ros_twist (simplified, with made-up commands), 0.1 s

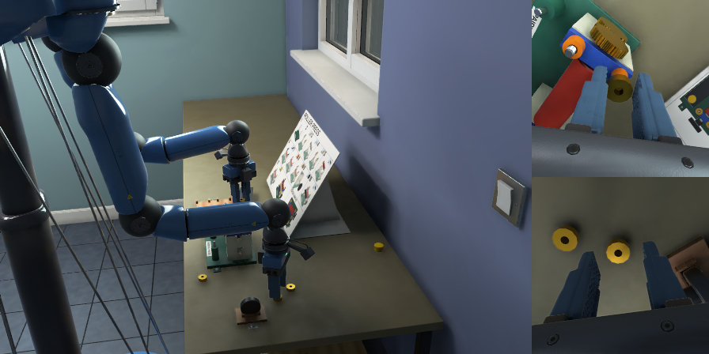R 431 -312 43, 1 0 -100, -70 -71 -1, 43. L 493 38 135, 0 0 -100, 99 16 0, 27. Base. Camera -76 -1279 868, 41 81 -42, 89 -46 -3

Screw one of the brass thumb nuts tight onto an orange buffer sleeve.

right_twist: {linear: {x: 0.000, y: 0.000, z: 0.000}, angular: {x: 0.00, y: 0.00, z: 0.00}}
right_gripper: {position: 0.043}
left_twist: {linear: {x: -0.016, y: 0.040, z: 0.006}, angular: {x: 0.00, y: 0.00, z: 0.00}}
left_gripper: {position: 0.038}
cmd_vel: {linear: {x: 0.000, y: 0.000}, angular: {z: 0.00}}
